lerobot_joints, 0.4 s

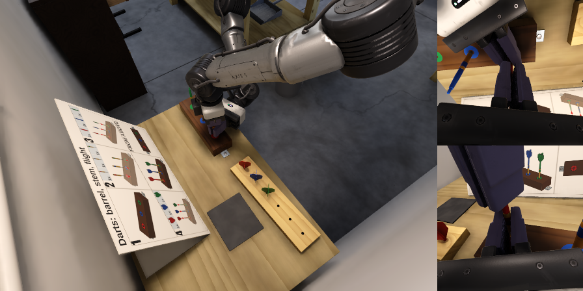R joints 32 -8 -83 55 -74 -49 -64, 517 191 69, 91 40 0, 40 -91 0, 7. L joints 87 33 -122 93 85 -56 -133, 517 192 120, 0 -1 -100, 27 96 -1, 5. Torso joints 611. Camera 687 592 702, -21 -47 -86, -86 50 -6
{"right_j1.pos": 32.3, "right_j2.pos": -7.8, "right_j3.pos": -82.9, "right_j4.pos": 55.4, "right_j5.pos": -74.4, "right_j6.pos": -48.9, "right_j7.pos": -64.3, "right_grip.pos": 7, "left_j1.pos": 87.0, "left_j2.pos": 33.3, "left_j3.pos": -122.3, "left_j4.pos": 93.5, "left_j5.pos": 85.2, "left_j6.pos": -56.1, "left_j7.pos": -133.3, "left_grip.pos": 5, "t1.pos": 610.8}

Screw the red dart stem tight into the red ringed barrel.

{"right_j1.pos": 32.2, "right_j2.pos": -7.9, "right_j3.pos": -83.0, "right_j4.pos": 55.0, "right_j5.pos": -74.7, "right_j6.pos": -48.9, "right_j7.pos": -63.8, "right_grip.pos": 0, "left_j1.pos": 87.4, "left_j2.pos": 33.0, "left_j3.pos": -123.2, "left_j4.pos": 93.4, "left_j5.pos": 85.2, "left_j6.pos": -55.3, "left_j7.pos": -170.0, "left_grip.pos": 21, "t1.pos": 612.4}
